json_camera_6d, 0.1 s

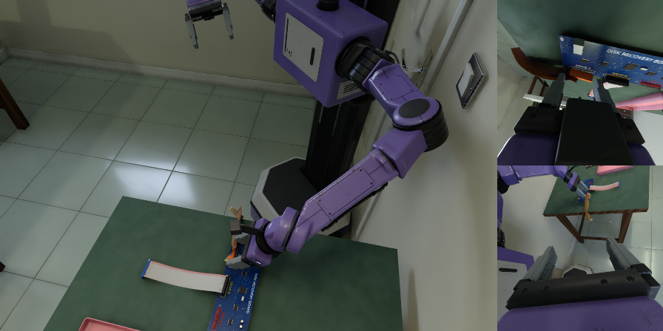R -102 -363 970, 23 97 -6, -97 24 6, 94. L -27 210 829, -55 39 74, -26 76 -60, 56. Camera 805, 0 -67 -74
{"right": {"position": [-0.102, -0.363, 0.970], "rotation": [-0.075, -0.043, -0.996, -0.970, 0.237, 0.063], "gripper": 0.094}, "left": {"position": [-0.027, 0.210, 0.829], "rotation": [0.793, 0.521, 0.316, -0.261, 0.758, -0.598], "gripper": 0.056}}

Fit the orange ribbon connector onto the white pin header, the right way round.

{"right": {"position": [-0.103, -0.364, 0.970], "rotation": [-0.076, -0.044, -0.996, -0.969, 0.237, 0.064], "gripper": 0.094}, "left": {"position": [-0.029, 0.209, 0.827], "rotation": [0.934, 0.351, 0.065, -0.237, 0.745, -0.624], "gripper": 0.044}}
